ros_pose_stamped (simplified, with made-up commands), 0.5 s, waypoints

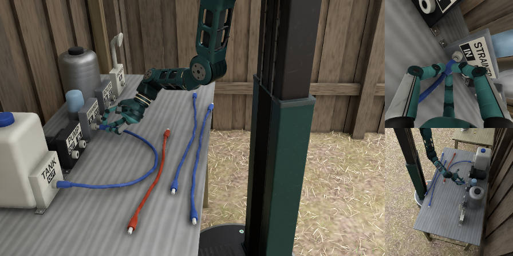R 440 -223 46, 79 -25 -56, 1 -91 42, 15, tips 0 -16 151, 12 7 151, -15 9 151. Base. Camera 343 983 686, -15 -86 -49, -98 19 -3
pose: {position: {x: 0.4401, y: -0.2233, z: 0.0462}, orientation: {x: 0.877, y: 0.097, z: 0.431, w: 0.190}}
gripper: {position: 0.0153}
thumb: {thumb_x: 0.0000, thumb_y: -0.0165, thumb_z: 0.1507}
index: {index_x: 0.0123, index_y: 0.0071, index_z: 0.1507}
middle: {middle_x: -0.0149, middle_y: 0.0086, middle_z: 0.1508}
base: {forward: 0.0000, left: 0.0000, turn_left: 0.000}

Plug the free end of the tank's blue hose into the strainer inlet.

pose: {position: {x: 0.4475, y: -0.2249, z: 0.0467}, orientation: {x: 0.877, y: 0.104, z: 0.432, w: 0.186}}
gripper: {position: 0.0001}
thumb: {thumb_x: -0.0010, thumb_y: -0.0055, thumb_z: 0.1457}
index: {index_x: 0.0083, index_y: 0.0031, index_z: 0.1486}
middle: {middle_x: -0.0039, middle_y: -0.0034, middle_z: 0.1437}
